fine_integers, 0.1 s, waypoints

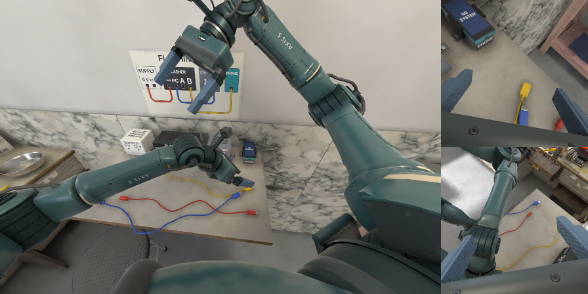R 426 -86 336, -8 73 -68, 90 34 26, 110. L 374 -229 77, 3 -72 -70, -100 -7 2, 110. Base. Head -25 39. Camera 107 -37 440, 70 -33 -63, -43 -90 0
42636,-8570,33573,-13015,-21348,-8646,11000,37414,-22866,7741,18219,-16822,7444,11000,0,0,0,-4409,6803

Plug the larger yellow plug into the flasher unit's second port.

42638,-8566,33575,-13014,-21346,-8652,11000,35534,-24927,7409,17940,-17109,7421,11000,32,-2,3,-4318,6789
